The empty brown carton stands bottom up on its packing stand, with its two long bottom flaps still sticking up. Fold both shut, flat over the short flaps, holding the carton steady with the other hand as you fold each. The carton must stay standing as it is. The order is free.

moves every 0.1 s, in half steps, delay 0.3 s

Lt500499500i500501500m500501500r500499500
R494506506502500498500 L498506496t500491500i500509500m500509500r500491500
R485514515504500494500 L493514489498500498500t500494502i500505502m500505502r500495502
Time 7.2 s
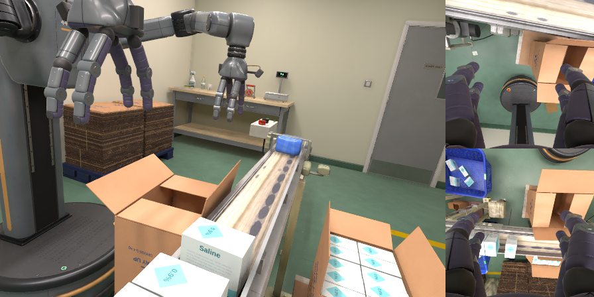C516 R454518362500600500525500597151t522413676i522587676m478587676r478413676e349467358 L510531470500600500475500403151t522588676i522412676m478412676r478588676e454451562

R472530530509498489500 L488526479t500489503i500516504m500516504r500484504
R456544543515496483500 L482540469496502496500t500499499i500503499m500503499r500497499
R450554550518496479500 L479552458496502494500i500499498m500499498r500501498
R448556554520498478500 L478558454496502494500t500502498i500497497m500497497r500503497
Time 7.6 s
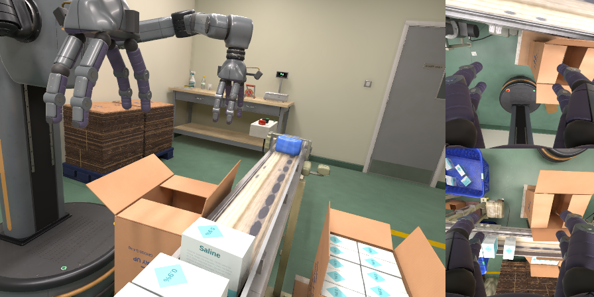C516 R452520364503600502525497597151t522413676i522587676m478587676r478413676e347468357 L510533468501600499475499403143t522581677i522419677m478419677r478582677e454452562

R446560554522498478500 L476560452494502494500t500497500i500501499m500501499r500499499e504516472
R445560556522496476500 L478560454494502494500t500492502i500511502m500511502r500489502e502516472
R445562556520496476500 L478558454494504494500t500482502i500525503m500525503r500475503e502520472
R447562556520496478500 L476560454494502496500t500496500i500505501m500505501r500494501e502524470
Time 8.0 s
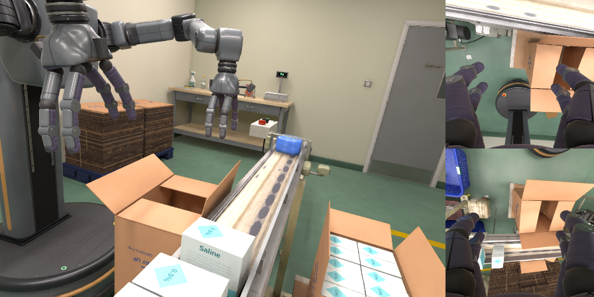C516 R442532376518597516521481596151t522413676i522587676m478587676r478413676e327476357 L505545459504600497473498404137t522579676i522423676m478423676r478577676e455456557

R449564556522496478500e410530545 L478558452494502494500t500506498i500491498m500491498r500509498
R450566554522496478500e410530551 L478558450494502494500
R452566552520498478500e424524552 L478556452494502494500r500509498
R456566551518498479500e432520551 L480550454494502494500
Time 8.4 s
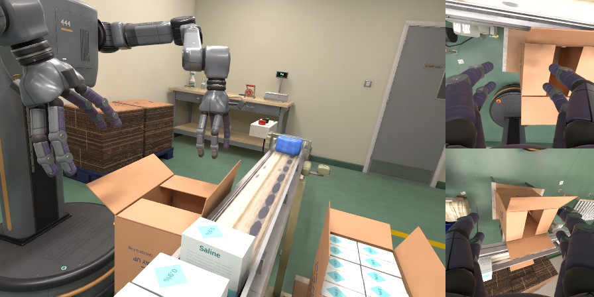C516 R430546389534589531513463592151t522413676i522587676m478587676r478413676e305483364 L500558448508599494472496404112t522568677i522437678m478437678r478563678e456461550

R467556541513498483500e455516539 L485538463
R482542527e478506518 L488526473
R491526515504500498500e496504506 L495514484i500499500m500499500
hold
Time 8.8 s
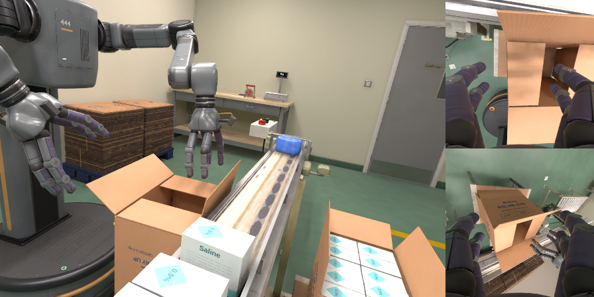C516 R421560400546577543504449586151t522413676i522587676m478587676r478413676e287488375 L496570437512599491470495405131t522575676i522425676m478425676r478575676e456466541

R498502502
L498498502
Lt500499500r500499500
R500512502 L508508499t500494500i500504500m500504500r500495500
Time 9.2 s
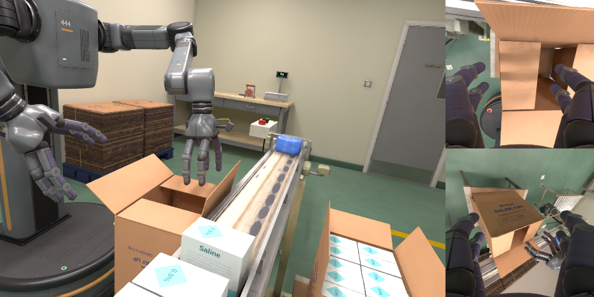C516 R419564403548575546503447585151t522413676i522587676m478587676r478413676e284490377 L495573434513599490470494405132t522575676i522424676m478424676r478575676e455469537

R498528504 L521520494t500495500
R499552508e522478480 L527536492t500496500i500504500m500504500r500495500
R501572510e539462465 L527552490i500504500m500504500r500495500
R503584508e556460456 L521554494498502498500t500499500i500504500m500505500r500495500
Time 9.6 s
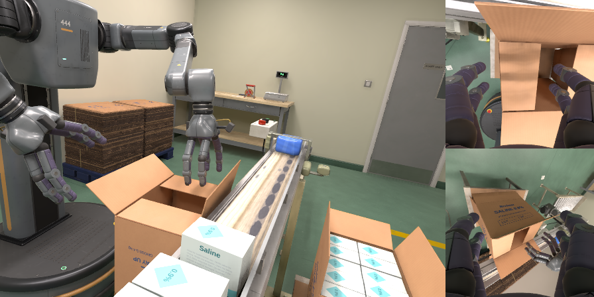C516 R419566404548575545503447585151t522413676i522587676m478587676r478413676e284489377 L496574434513599490470494405126t522572676i522426676m478426676r478572676e455470537

R507586507e570468453 L508542497498502498500t500498500i500505500m500505500r500495500
R516582503498500500500e574482456 L502524500t500497500i500505500m500505500r500495500
R524576500e577496460 Lt500497500i500505500m500505500r500495500
R528558496e571504470 L502500500t500497500i500505500m500505500r500495500
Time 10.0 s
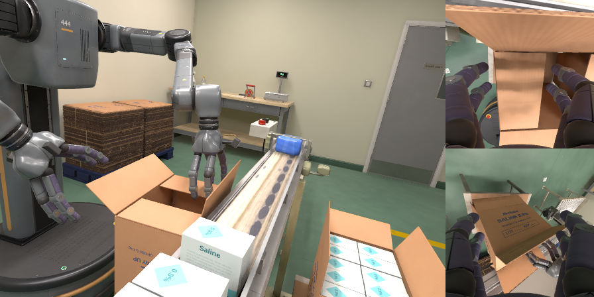C516 R419582405547575546503446584151t522413676i522587676m478587676r478413676e293483370 L501584432513599490469494405119t522569676i522431676m478432676r478566676e454477532

R533534493e554504478 Lt500497500i500505500m500505500r500495500
R533510491e539500485 Lt500496500i500505500m500505500r500495500
R531492492 Lt500496500i500505500m500505500r500495500
R525478492500502502500 Lt500496500i500505500m500505500r500499500
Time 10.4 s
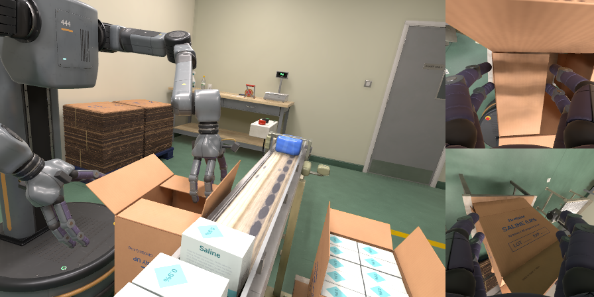C516 R425597405547575546503447585151t522413676i522587676m478587676r478413676e310481362 L502586432513599490469494405109t522565676i522437676m478438676r478561676e454479532

R516464495502500504500 Lt500496500i500505500m500505500
R516452495502500506500 Lt500496500i500501500m500499500
R523440494501500508500 Lt500498500i500504500m500504500r500494500
R531438490503500510500 Lt500494500i500509500m500510500r500488500
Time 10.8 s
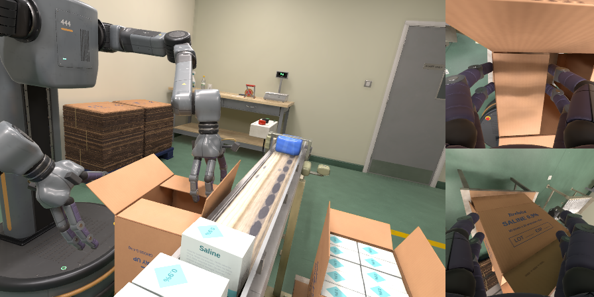C516 R431595404547576546504447584151t522413676i522587676m478587676r478413676e316481360 L502586432513599490469494405100t522561676i522442676m478442676r478559676e454479532

R537444487505500512500 Lt500493501i500513500m500513500r500486500
R551456484505500514500 Li500512500
R566468479505498516500 Lt500493500r500488500
R574488478507498519500 L500500500
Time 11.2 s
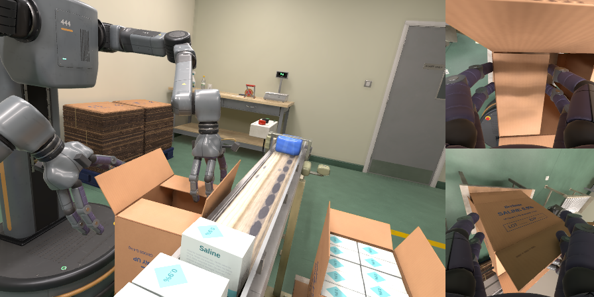C516 R436582402542578547508446583151t522413676i522587676m478587676r478413676e315480360 L501586432513599490469494405097t522560676i522443676m478443676r478557676e454479532

R574510476506500521500
R568534479506500521500
R558552483508500523500
R543560485507502519500
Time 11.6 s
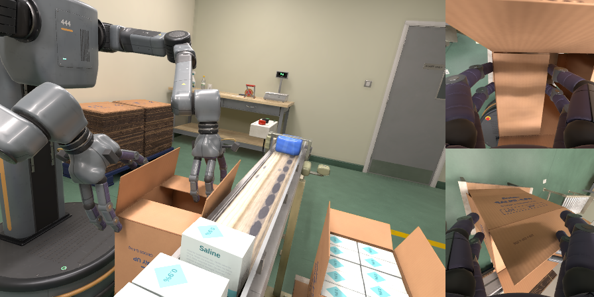C516 R451577397531581551515443581151t522413676i522587676m478587676r478413676e330482357 L501586432513599490469494405097t522560676i522444676m478444676r478557676e454479531

R527558492501502512500
R512544497500500506500
R504530498
R502516498
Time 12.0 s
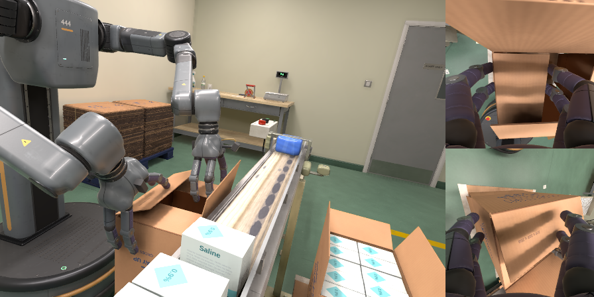C516 R462589394518581555524442578151t522413676i522587676m478588676r478413676e352488358 L502586432513599490469494405097t522559676i522444676m478444676r478557676e454479531

hold
hold
Rt500501500r500501500 Li500511500m500511500r500489500
Rt500505500r500505500 Lt500497500i500505500m500505500r500495500
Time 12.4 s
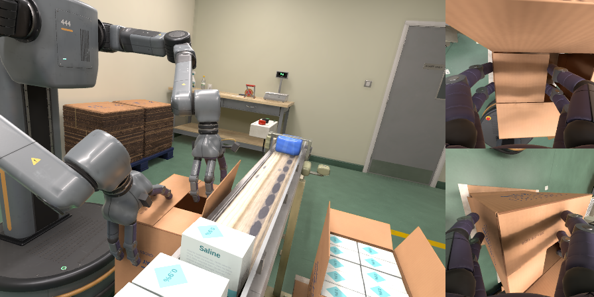C516 R463594394517581556524442578151t522413676i522588676m478588676r478413676e358491359 L502586432514599490469495405097t522559676i522444676m478444676r478557676e454479531

Lt500501500i500499500m500499500r500501500
Rt500504500r500504500 Lt500502500i500498500m500498500r500502500
Rt500503500r500504500 Lt500503500i500497500m500497500r500502500
Rr500504500 Lt500504500i500497500m500497500r500503500
Rt500502499r500504499 Lt500507500i500491500m500491500r500509500
Rt500502499r500504499 Lt500513500i500484500m500484500r500517500
